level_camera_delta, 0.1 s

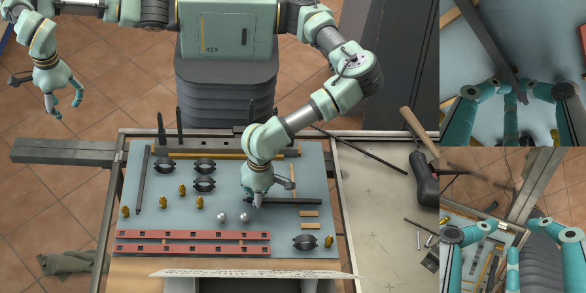R -410 941 915, 0 100 0, 14 0 99, 46, tips 0 -31 147, 27 16 147, -26 15 147. L 100 1138 762, 0 100 0, 2 0 -100, 5, tips 0 17 145, 8 -5 143, -2 -5 144. Base. Camera 1186, 0 77 64, 100 0 0

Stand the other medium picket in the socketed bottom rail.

R500500500500500500501t500499500i500500500m500501500 L486499500500500500512t500482490i481511485m520515482 B500500500
